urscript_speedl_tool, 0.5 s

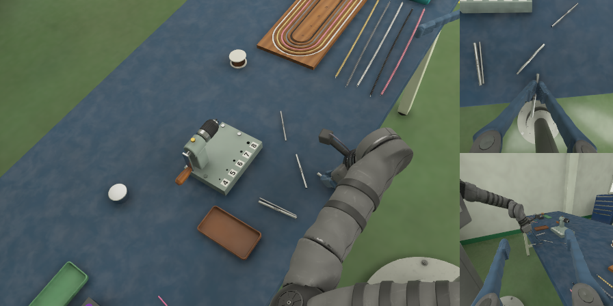R 388 687 677, -81 7 -58, -58 -9 81, 124. L 132 898 488, -29 91 31, 75 1 66, 0. Camera 918, -10 83 54, 99 12 0

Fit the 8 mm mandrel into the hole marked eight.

speedl(in_tool([0.000, 0.000, 0.000, 0.00, 0.00, 0.00]), a=5) # right
rq_move(0) # right
speedl(in_tool([-0.053, 0.001, -0.034, 0.00, 0.07, -0.01]), a=5) # left
rq_move(220) # left
